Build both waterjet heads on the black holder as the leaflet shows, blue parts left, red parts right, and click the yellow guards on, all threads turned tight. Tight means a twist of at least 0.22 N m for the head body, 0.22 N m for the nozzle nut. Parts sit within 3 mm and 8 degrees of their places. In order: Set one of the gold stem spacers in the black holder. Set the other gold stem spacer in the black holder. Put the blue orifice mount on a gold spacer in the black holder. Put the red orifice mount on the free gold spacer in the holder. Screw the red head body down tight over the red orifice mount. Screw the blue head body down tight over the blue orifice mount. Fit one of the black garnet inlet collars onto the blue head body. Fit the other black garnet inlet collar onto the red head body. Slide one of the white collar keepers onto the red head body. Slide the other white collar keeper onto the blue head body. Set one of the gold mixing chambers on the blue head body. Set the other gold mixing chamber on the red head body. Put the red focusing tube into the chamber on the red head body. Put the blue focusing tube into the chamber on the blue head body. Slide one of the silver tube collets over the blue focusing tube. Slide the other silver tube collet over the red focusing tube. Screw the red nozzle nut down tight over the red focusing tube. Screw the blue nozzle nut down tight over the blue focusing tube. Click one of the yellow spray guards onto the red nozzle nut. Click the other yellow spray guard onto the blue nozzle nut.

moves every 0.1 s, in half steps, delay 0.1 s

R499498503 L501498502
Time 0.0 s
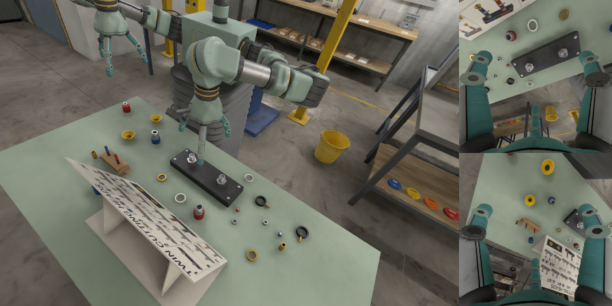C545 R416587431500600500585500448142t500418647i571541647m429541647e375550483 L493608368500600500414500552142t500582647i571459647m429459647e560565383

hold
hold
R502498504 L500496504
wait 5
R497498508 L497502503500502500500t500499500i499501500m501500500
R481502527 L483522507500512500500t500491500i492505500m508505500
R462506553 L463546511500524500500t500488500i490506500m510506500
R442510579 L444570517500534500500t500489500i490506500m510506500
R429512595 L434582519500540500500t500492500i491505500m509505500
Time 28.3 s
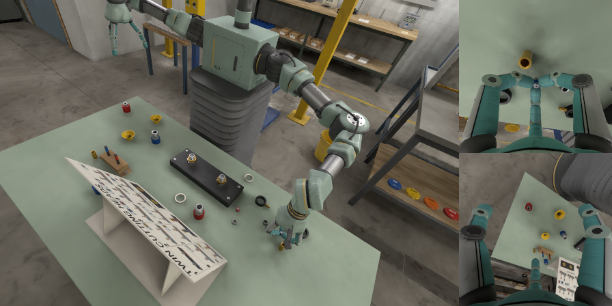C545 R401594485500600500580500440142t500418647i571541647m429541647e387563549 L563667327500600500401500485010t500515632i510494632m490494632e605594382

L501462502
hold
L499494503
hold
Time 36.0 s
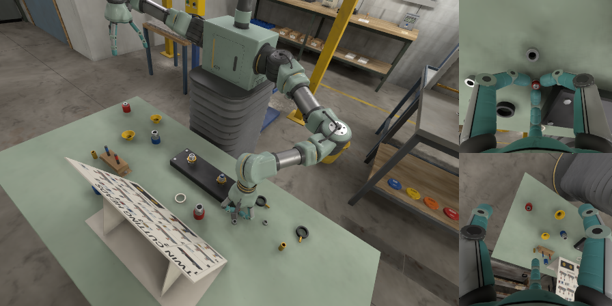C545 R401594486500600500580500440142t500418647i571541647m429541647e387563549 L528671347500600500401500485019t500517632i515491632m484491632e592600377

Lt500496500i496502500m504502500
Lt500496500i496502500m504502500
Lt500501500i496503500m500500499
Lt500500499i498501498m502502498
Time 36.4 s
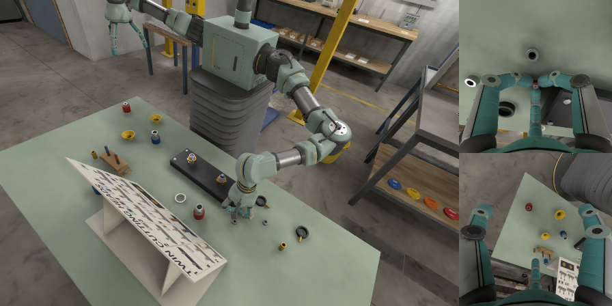C545 R401594486500600500580500440142t500418647i571541647m429541647e387563549 L528671347500600500401500485011t500513633i511493633m488493633e592600377

L501494502t500497497i496503496m505503496
L501478502t500495497i495503496m507504496
L501458502t500496498i497502497m505503497
L501446502
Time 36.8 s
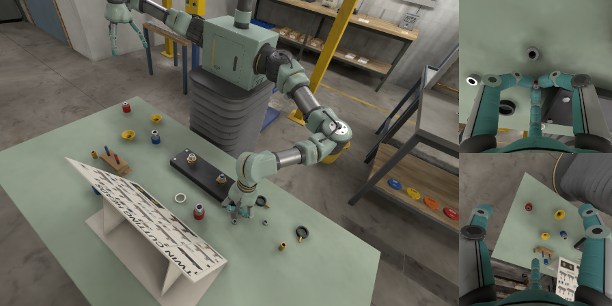C545 R401594486500600500580500440142t500418647i571541647m429541647e387563549 L528669347500600500401500485010t500513632i510494632m489493632e592599377

L501446502i496502497m505503497
L501462502
hold
hold
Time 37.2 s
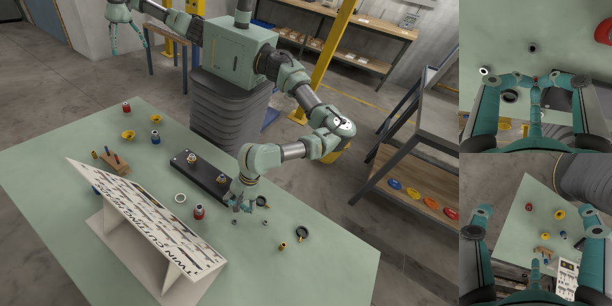C545 R401594486500600500580500440142t500418647i571541647m429541647e387563549 L528661347500600500401500485009t500513632i510495631m489494632e593595376

hold
L484480520
L463462541
L440442562
L430434572
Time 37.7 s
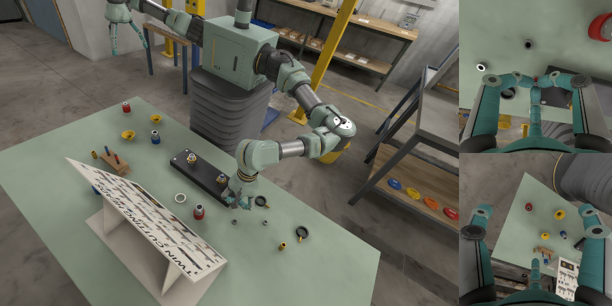C545 R401594485500600500580500440142t500418647i571541647m429541647e387563549 L525658350500600500401500485009t500513632i510495631m489494632e591594376

L422432579
L421438582
L419450585
L415462587
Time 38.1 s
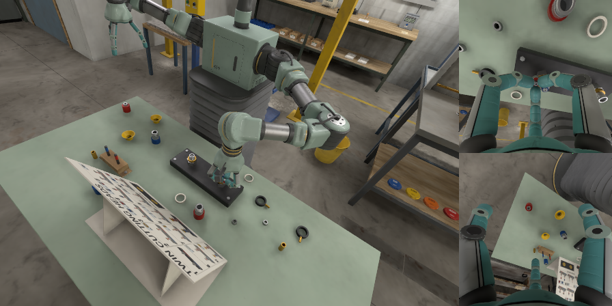C545 R401594486500600500580500440142t500418647i571541647m429541647e387563549 L512647364500600500401500485009t500513632i510495631m489494632e582591373

L413476591
L411490592
L413504591
L417516586
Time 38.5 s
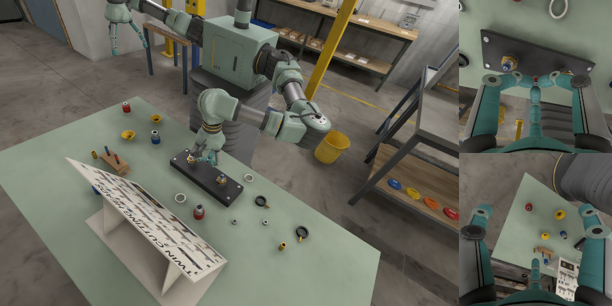C545 R401594486500600500580500440142t500418647i571541647m429541647e387563549 L496642380500600500401500485009t500513632i510495631m489494632e565590370

L437534568
L459548545
L483540523
hold
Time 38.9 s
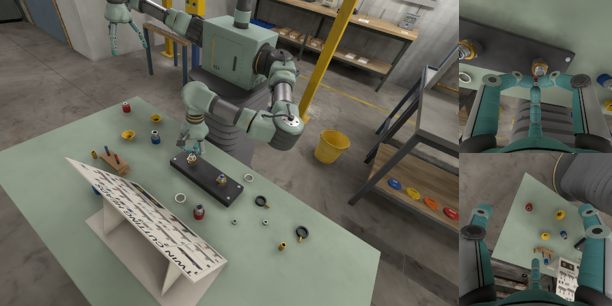C545 R400595486500600500580500440142t500418647i571541647m429541647e387563549 L483648393500600500401500485009t500513632i510495631m489494632e550595371

L503502501
hold
hold
L502504499
